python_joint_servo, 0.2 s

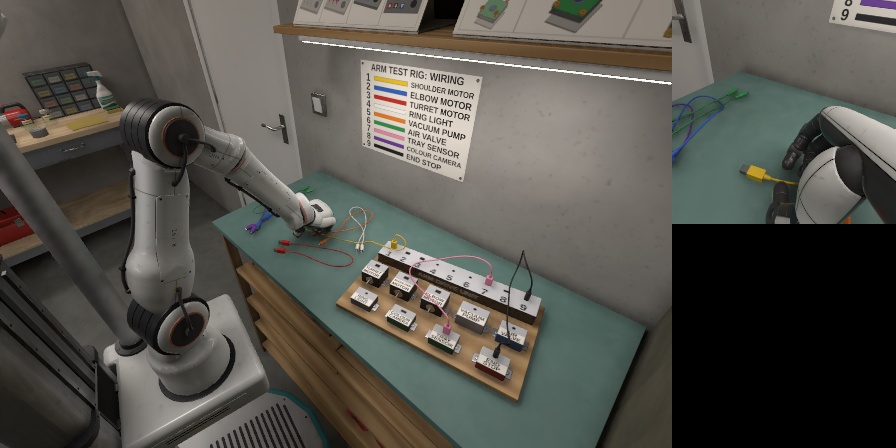R joints -24 15 131 112 23 -104, 510 331 12, -11 45 -89, 95 31 4, 8, tips 24 46 155, 25 88 157, 9 62 105, -14 57 94, -31 55 85. Torso joints 504. Base. Camera 157 -546 731, 38 70 -60, 85 -52 -7
arm.servo_j([-0.413, 0.255, 2.290, 1.960, 0.407, -1.814])
arm.gripper.move(0.008)
arm.move_thumb(0.024, 0.046, 0.155)
arm.move_index(0.025, 0.088, 0.157)
arm.move_middle(0.009, 0.062, 0.105)
arm.move_ring(-0.014, 0.057, 0.094)
arm.move_little(-0.031, 0.055, 0.085)
torso.move(0.504)
base.move(0.000, 0.000, 0.000)

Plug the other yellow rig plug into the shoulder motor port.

arm.servo_j([-0.417, 0.266, 2.292, 1.998, 0.414, -1.855])
arm.gripper.move(0.009)
arm.move_thumb(0.024, 0.045, 0.155)
arm.move_little(-0.030, 0.055, 0.085)
